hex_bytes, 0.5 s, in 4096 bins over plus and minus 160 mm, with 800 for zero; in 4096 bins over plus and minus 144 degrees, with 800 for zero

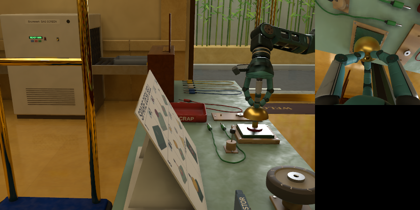R 350 315 1047, 0 100 0, 28 0 96, 18, tips 0 -17 152, 15 9 153, -15 9 153. Base. Camera 1323, 0 29 96, 100 0 0

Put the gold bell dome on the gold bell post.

7F480585D800800800FB38008008007F3800800800800800800800800
